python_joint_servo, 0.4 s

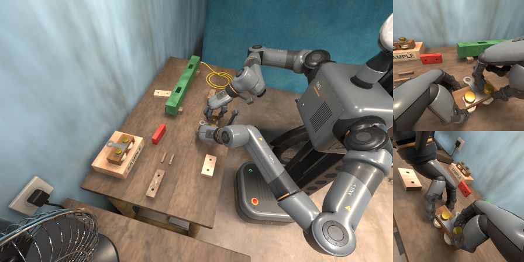R joints 57 52 -58 129 43 -84 69, 516 -28 56, -1 0 -100, 97 25 -1, 20, tips 17 29 124, 25 64 125, 6 67 126, -13 41 66. L joints 45 64 -51 125 62 -51 74, 535 42 29, -20 -54 -82, -98 16 14, 43, tips 17 -17 124, 26 -77 125, 6 -76 125, -14 -43 56. Torso joints 551. Base. Camera 608 555 674, -1 -62 -78, -100 -6 6
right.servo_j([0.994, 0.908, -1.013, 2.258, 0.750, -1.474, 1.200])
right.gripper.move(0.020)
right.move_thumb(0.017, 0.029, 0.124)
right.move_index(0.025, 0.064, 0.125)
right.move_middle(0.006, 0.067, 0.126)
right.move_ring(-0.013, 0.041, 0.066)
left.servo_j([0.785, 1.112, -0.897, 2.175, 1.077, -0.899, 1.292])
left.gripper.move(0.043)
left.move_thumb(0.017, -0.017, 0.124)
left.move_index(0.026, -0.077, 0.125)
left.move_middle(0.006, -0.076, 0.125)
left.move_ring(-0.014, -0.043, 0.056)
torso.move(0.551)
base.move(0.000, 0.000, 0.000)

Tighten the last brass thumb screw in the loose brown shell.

right.servo_j([0.992, 1.022, -0.891, 2.128, 1.379, -1.097, 0.110])
right.move_thumb(0.017, 0.032, 0.124)
right.move_index(0.025, 0.065, 0.125)
right.move_middle(0.006, 0.063, 0.125)
right.move_ring(-0.013, 0.040, 0.067)
left.servo_j([0.786, 1.111, -0.897, 2.173, 1.078, -0.901, 1.292])
left.gripper.move(0.029)
left.move_thumb(0.018, -0.043, 0.118)
left.move_index(0.026, -0.064, 0.122)
left.move_middle(0.006, -0.063, 0.122)
left.move_ring(-0.013, -0.043, 0.056)
